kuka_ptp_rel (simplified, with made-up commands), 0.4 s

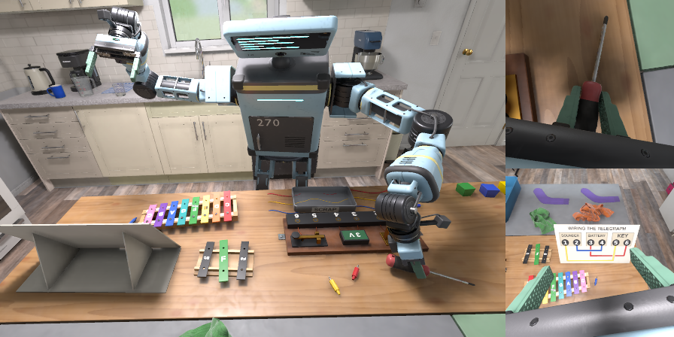R joints 47 92 33 112 -82 91 5, 405 -474 503, 78 8 -62, 26 -94 20, 110. L joints 107 43 -101 77 62 -85 -61, 599 410 35, 10 46 -88, 98 -20 1, 27. Torso joints 422. Base. Camera 1089 74 637, -83 -17 -53, -17 98 -5

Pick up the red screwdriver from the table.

R: PTP_REL {A1 -0.09, A2 0.20, A3 -0.05, A4 -0.06, A5 0.09, A6 -0.20, A7 0.01}
L: PTP_REL {A1 3.97, A2 1.02, A3 3.15, A4 13.76, A5 5.56, A6 -9.44, A7 13.65}
L: GRIP(0.0)
